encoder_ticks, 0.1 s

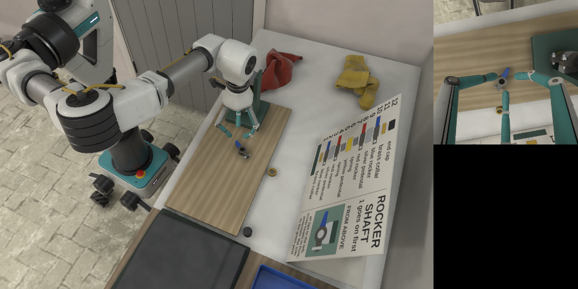R joints 111 15 -104 105 102 -77 30, 536 69 94, -1 0 -100, 54 84 0, 38, tips 0 -25 200, 22 13 200, -22 13 199. Torso joints 280. Camera 843 -463 937, -33 45 -83, 85 53 -5
3307,2218,866,3243,3209,1172,2387,38,0,-25,200,22,13,200,-22,13,199,280

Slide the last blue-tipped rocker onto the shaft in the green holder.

3265,2218,839,3202,3165,1193,2274,38,0,-26,200,22,13,200,-22,13,200,280
